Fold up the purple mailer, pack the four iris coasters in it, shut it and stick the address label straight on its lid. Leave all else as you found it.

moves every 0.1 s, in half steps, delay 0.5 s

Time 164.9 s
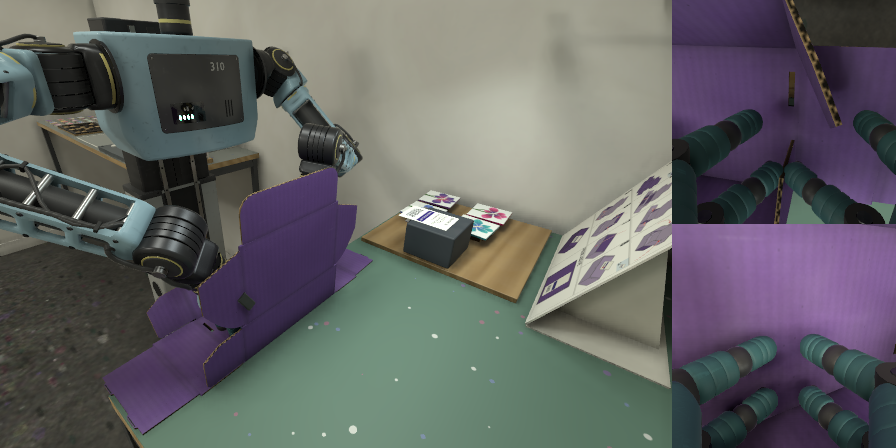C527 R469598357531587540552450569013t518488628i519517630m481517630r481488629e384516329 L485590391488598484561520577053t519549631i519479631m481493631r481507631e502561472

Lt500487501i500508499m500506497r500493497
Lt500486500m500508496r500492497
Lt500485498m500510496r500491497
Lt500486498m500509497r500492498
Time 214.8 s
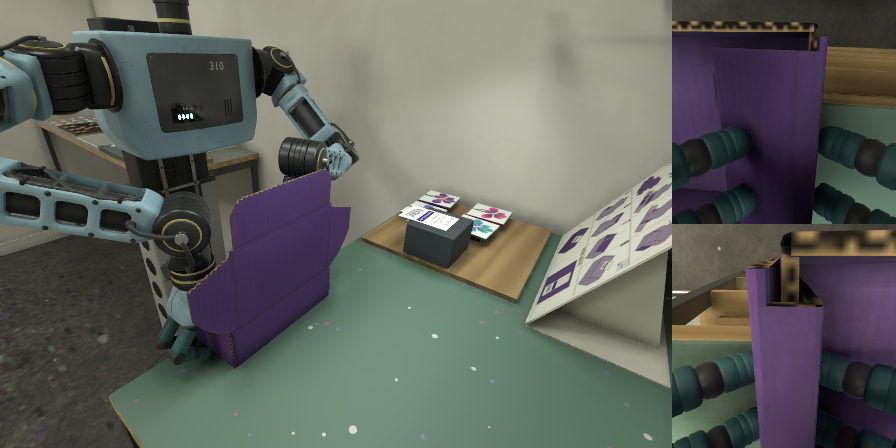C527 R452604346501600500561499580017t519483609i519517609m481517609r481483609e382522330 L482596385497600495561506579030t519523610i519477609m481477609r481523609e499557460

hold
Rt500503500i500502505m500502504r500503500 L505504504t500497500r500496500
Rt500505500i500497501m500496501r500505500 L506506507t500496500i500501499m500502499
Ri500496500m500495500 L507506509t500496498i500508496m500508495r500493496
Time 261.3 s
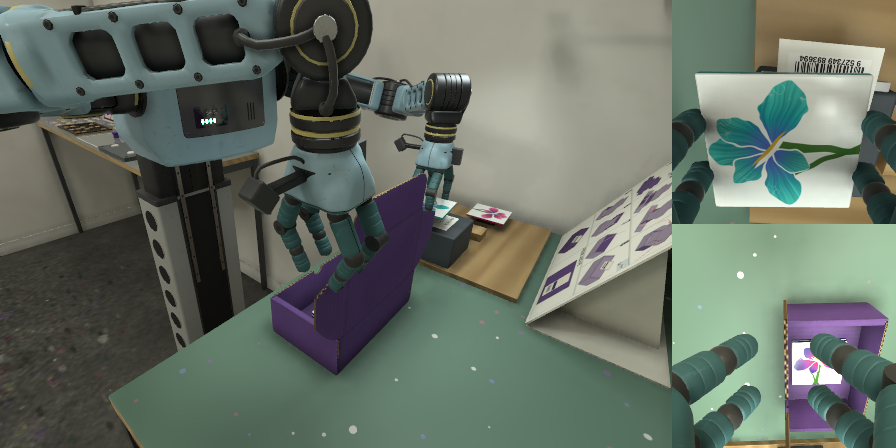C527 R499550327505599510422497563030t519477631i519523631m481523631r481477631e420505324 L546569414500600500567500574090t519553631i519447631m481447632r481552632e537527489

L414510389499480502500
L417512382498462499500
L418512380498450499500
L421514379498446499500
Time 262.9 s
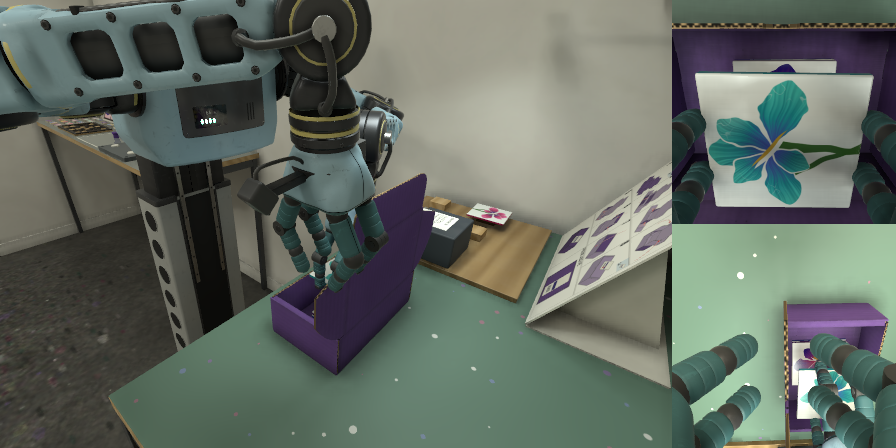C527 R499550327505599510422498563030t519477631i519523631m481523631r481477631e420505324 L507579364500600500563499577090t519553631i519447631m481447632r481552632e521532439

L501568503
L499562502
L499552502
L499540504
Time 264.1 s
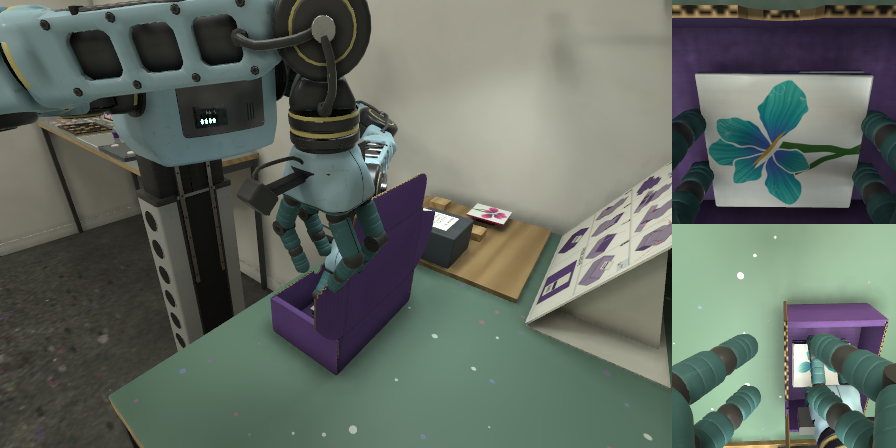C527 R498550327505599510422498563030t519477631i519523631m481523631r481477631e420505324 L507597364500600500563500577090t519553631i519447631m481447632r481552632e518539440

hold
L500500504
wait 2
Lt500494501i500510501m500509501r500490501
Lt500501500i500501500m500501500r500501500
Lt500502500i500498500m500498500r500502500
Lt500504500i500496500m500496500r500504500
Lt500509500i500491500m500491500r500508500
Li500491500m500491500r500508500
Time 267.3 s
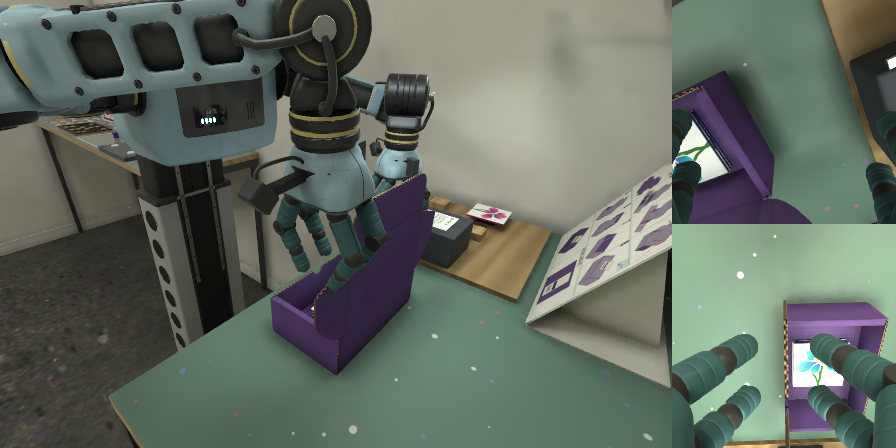C527 R499550327505599510422498563030t519477631i519523631m481523631r481477631e420505324 L532569404500600499589501545109t519563631i519437631m481437631r481563631e537529479

L623496591503394499500
L623496591503394499500
L623496591501394498500
L623496591501394498500
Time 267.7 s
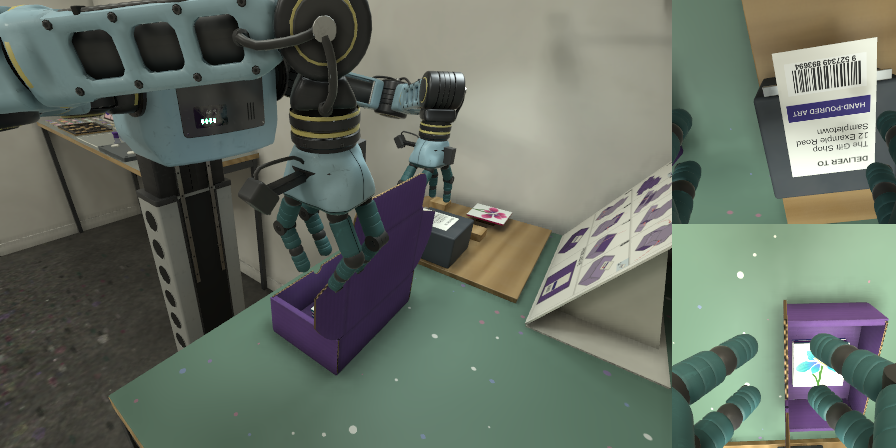C527 R499550327505599510422498563030t519477631i519523631m481523631r481477631e420506324 L552569420499600499564501577109t519563631i519437631m481437631r481563631e536526494

L623496591501394498500
L621496590501394496500
L617500586501398496500
L608506581503406497500
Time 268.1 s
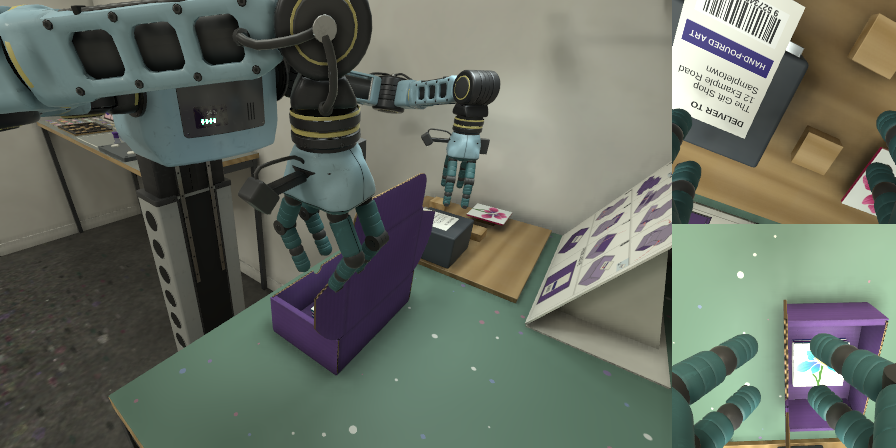C527 R499550327505599510422498563030t519477631i519523631m481523631r481477631e420506324 L573568434499600500508500600109t519563631i519437631m481437631r481563631e535524500

L587526564503424499500
L556552543501448496500
L529558524501472496500
L511542511
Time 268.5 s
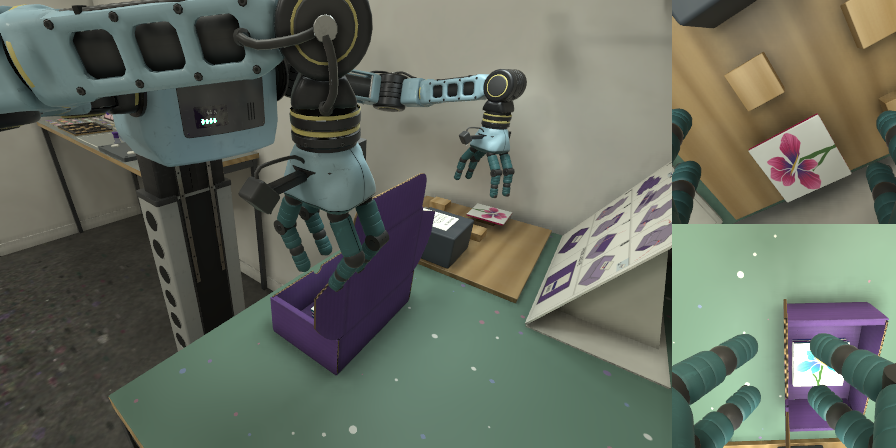C527 R499550327505599510422498563030t519477631i519523631m481523631r481477631e420506324 L594568449499600499450500587109t519563631i519437631m481437631r481563631e536523499

hold
hold
hold
hold
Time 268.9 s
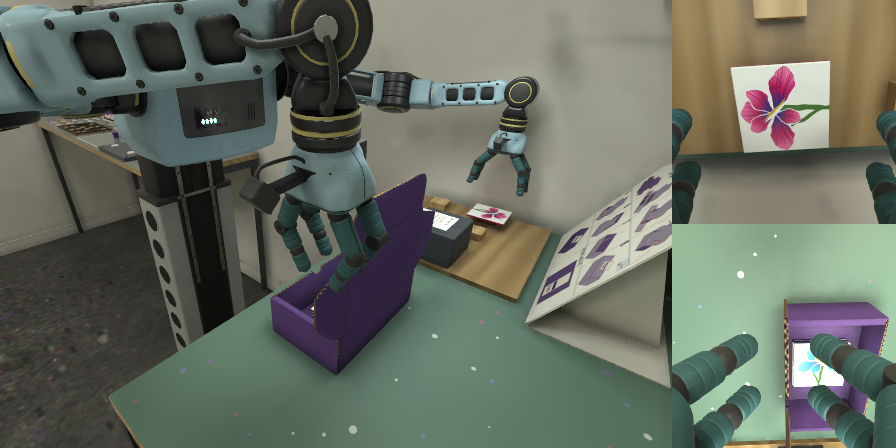C527 R499550327505599510422498563030t519477631i519523631m481523631r481477631e420506324 L606574458499600499423499564109t519563631i519437631m481437631r481563631e537523492

hold
hold
L496498499
L494498498
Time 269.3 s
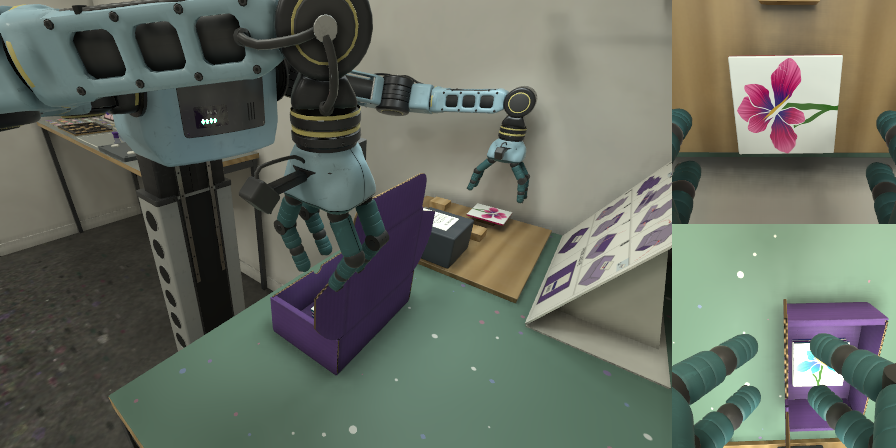C527 R499550327505599510422498563030t519477631i519523631m481523631r481477631e420506324 L606577458500600500422500563109t519563631i519437631m481437631r481563631e537524492

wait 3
L496530499500496500500e502502490
L496560499
L496574499500496500500
L496570500
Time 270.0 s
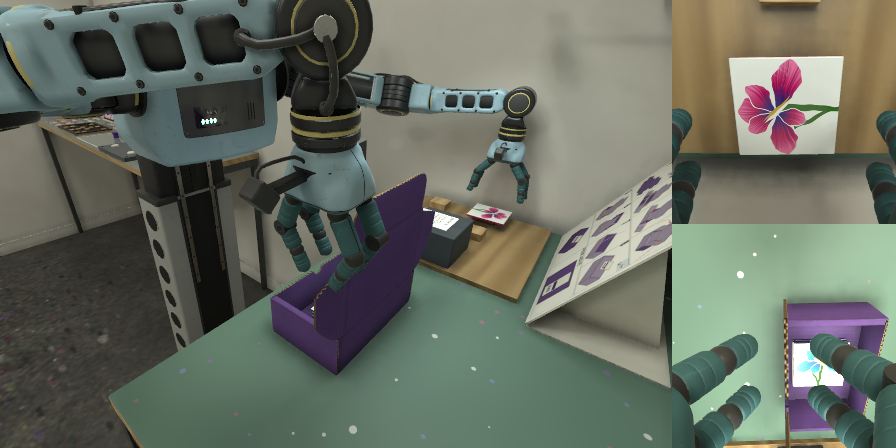C527 R499550327505599510422498563030t519477631i519523631m481523631r481477631e420506324 L606577458500600500422500563109t519563631i519437631m481437631r481563631e537524492

L496556500
L496538500
L496520500
hold
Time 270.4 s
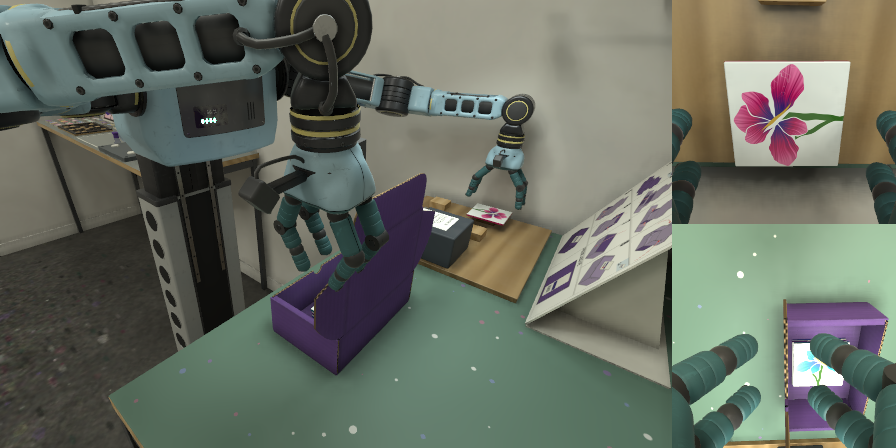C527 R499550327505599510422498563030t519477631i519523631m481523631r481477631e420505324 L606584458500600500421500561109t519563631i519437631m481437631r481563631e537526491

hold
hold
Lt500494500i500505500m500505500r500495500
Lt500488500i500512500m500511500r500489500
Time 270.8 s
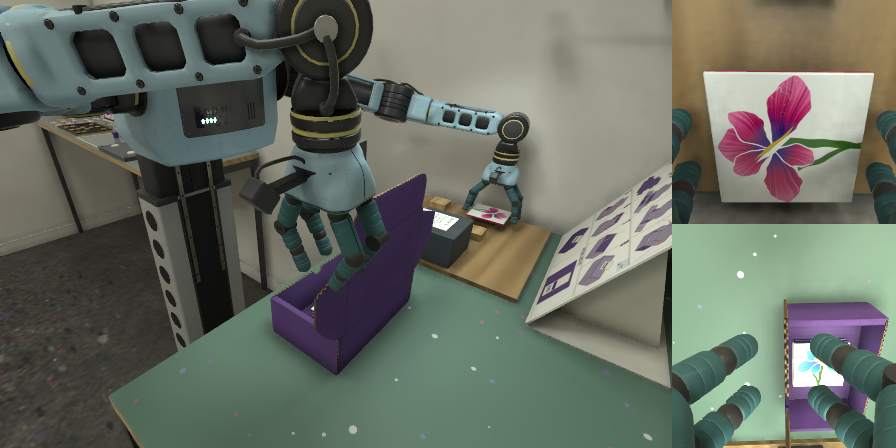C527 R499550327505599510422498563030t519477631i519523631m481523631r481477631e420505324 L606592458500600500421500561109t519563631i519437631m481437631r481563631e536529489

Lr500489500
Lt500491500i500510500m500510500r500489500
Lt500500499i500499500m500499500r500501500
Lt500496501i500508502m500506501r500494501
L496498500t500490501i500516502m500514502r500486502
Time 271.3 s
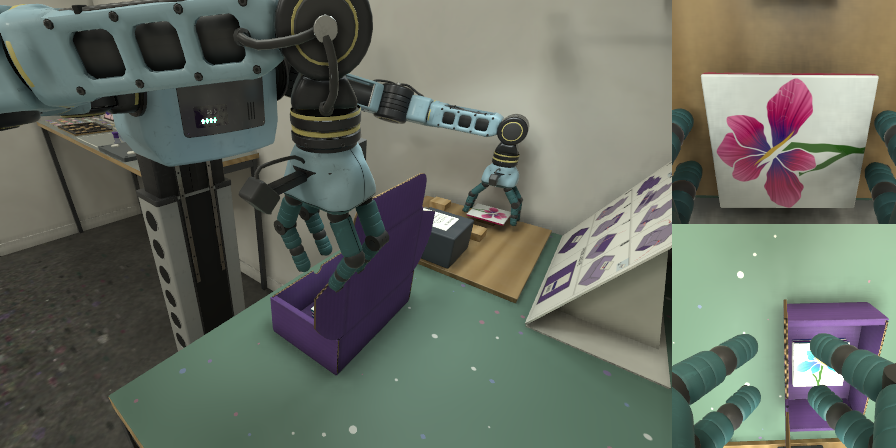C527 R499550327505599510422498563030t519477631i519523631m481523631r481477631e420505324 L606593457500600500421500561100t519557631i519442632m481441632r481559632e536529489

Lt500486502i500523502m500521502r500479502
Lt500487501
Lr500481501
Li500521501m500519501
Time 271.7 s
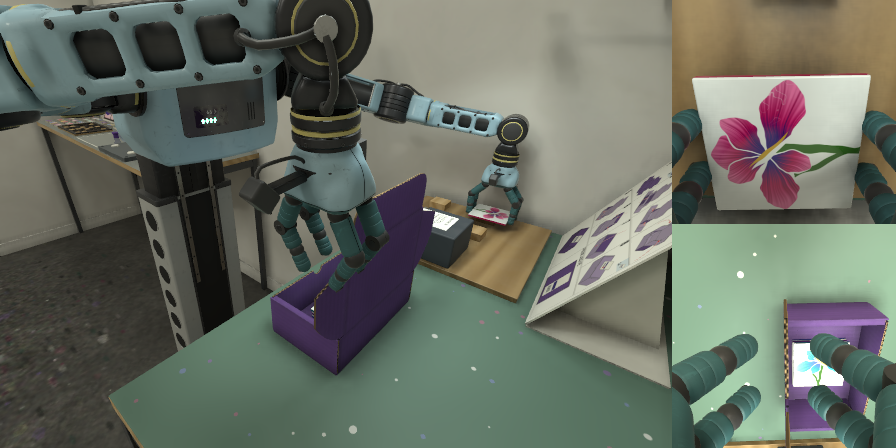C527 R499550327505599510422498563030t519477631i519523631m481523631r481477631e420505324 L606593457500600500421500561092t519553631i519445631m481446632r481554631e536529489

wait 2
L497488501
L497474501
L497440501
L496410499
L487396495500506500500
L475400486500516500500
L453420471500536500500
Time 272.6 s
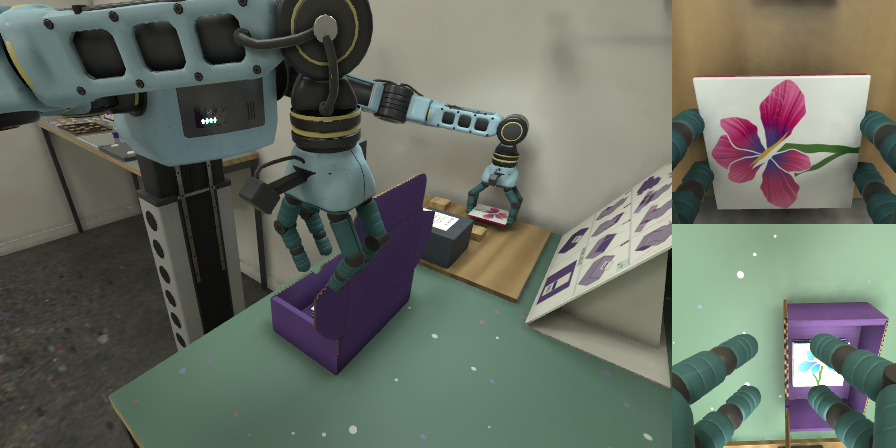C527 R499550327505599510422497563030t519477631i519523631m481523631r481477631e420505324 L606592457500600500421500561090t519552631i519446632m481447632r481553632e536529490

L430442453500556500500
L405466435500578500500
L388484424501592503500e492502527
L378494418501602503500
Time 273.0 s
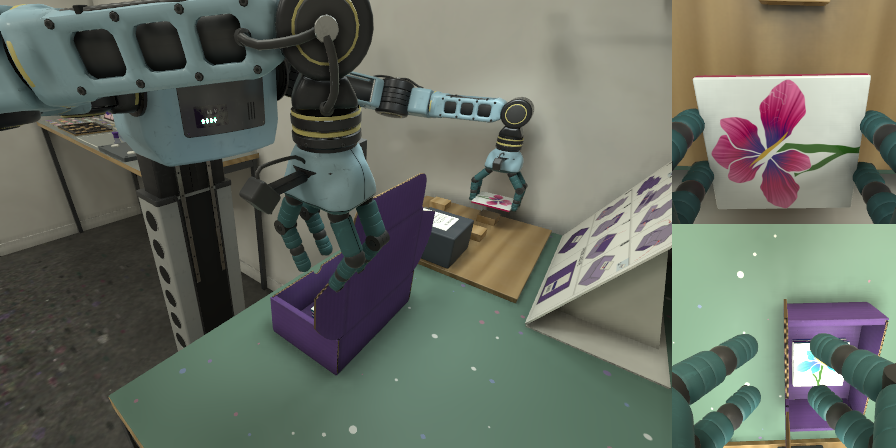C527 R499550327505599510422497563030t519477631i519523631m481523631r481477631e420505324 L605579457500600500422500563090t519552631i519446632m481447632r481553632e537524493

L372498416501604503500
L372500416499606504500
L373500414499606504500
L373500414499606504500
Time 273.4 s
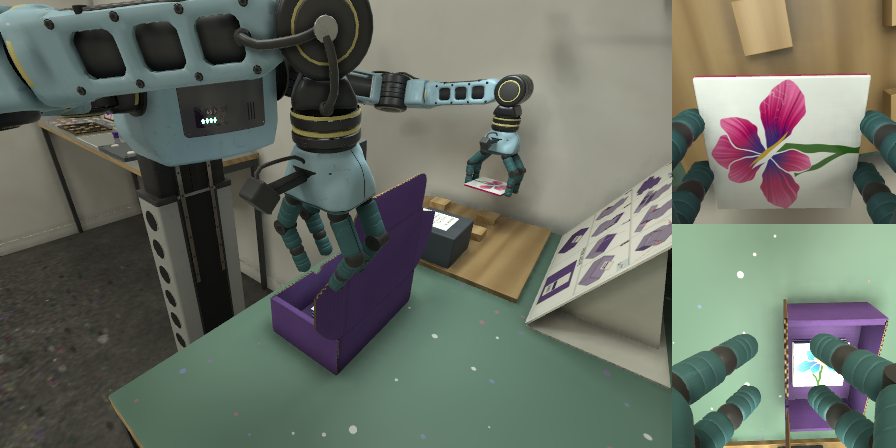C527 R499550327505599510422497563030t519477631i519523631m481523631r481477631e420505324 L594570449501600500446501584090t519552631i519446632m481447632r481553632e536523500

L371500413501606503500
L371500413501606503500e510510448
L373500414499606502500
L376500411499600502500
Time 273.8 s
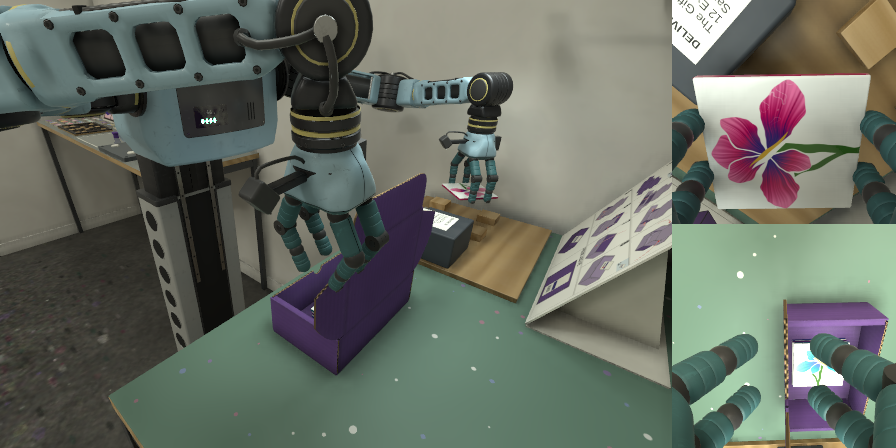C527 R499550327505599510422497563030t519477631i519523631m481523631r481477631e420505324 L574569435501600500502500600090t519552631i519446632m481447632r481553632e535525501

L379500410499588502500
L383502403499564502500
L392504398499538502500
L399508390499506502500
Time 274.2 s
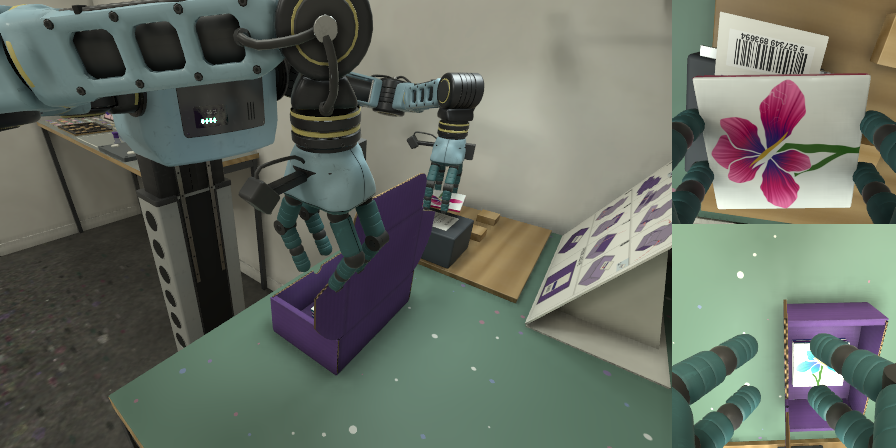C527 R499550327505599510422497563030t519477631i519523631m481523631r481477631e420505324 L554569421501600501559499581090t519552631i519446632m481447632r481553632e536526493

L408510383499480502500
L414512378498460499500e467506371
L418512375498450499500
L420514376498446499500
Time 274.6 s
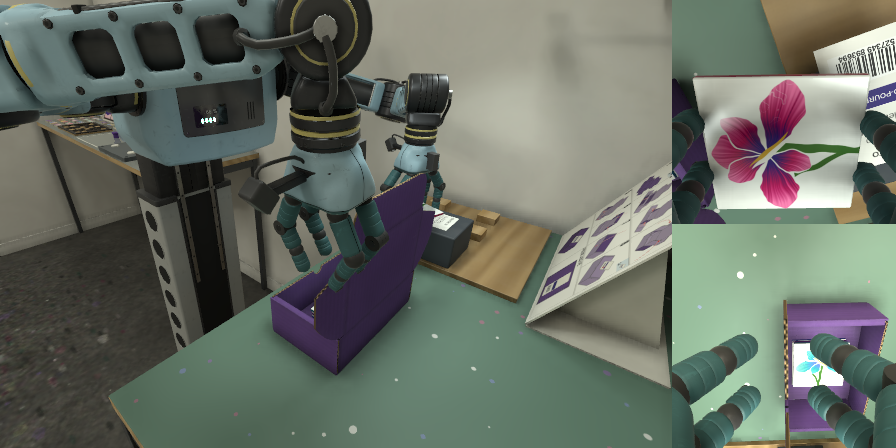C527 R499550327505599510422498563030t519477631i519523631m481523631r481477631e420505324 L534570405501600500589499546090t519552631i519446632m481447632r481553632e537529478

L424516382498446499500
L440530406496458499500
L462540433496474499500
L482534465496486499500
